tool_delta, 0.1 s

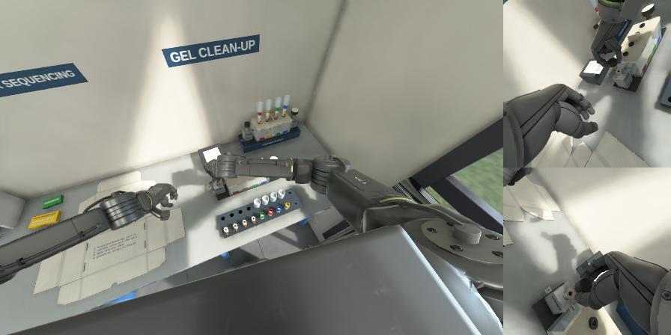R -149 599 355, -1 100 2, -66 -2 75, 22, tips 13 22 105, 20 56 105, 5 56 105, -9 35 47, -18 36 43. L -276 552 229, 0 100 0, -6 0 -100, 12, tips 12 -27 105, 20 -52 105, 6 -51 105, -8 -34 55, -18 -33 50. Base. Head -14 56. Camera 1532, 0 83 56, 100 0 0

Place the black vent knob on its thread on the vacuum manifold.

R500500504500501500485t501512497i499493498m500494498r500500500l500500500 L500500500500500500501t500500500i500499500m500499500r500500499l500500500 B500500500
